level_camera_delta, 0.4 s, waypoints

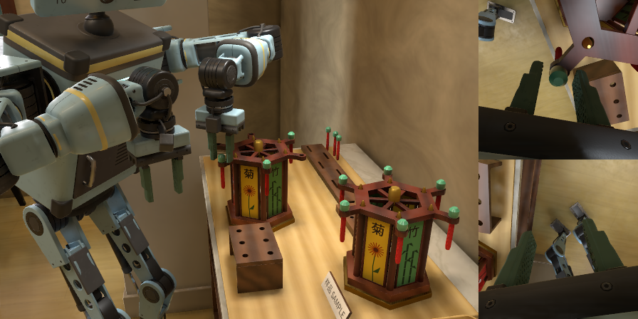R -162 418 809, 0 100 0, -84 -1 -55, 52. L -58 452 1057, -1 100 1, 90 1 -43, 34. Base. Camera 683, -1 40 92, 100 3 0

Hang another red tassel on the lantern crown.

R500500500 L521466524500499500500
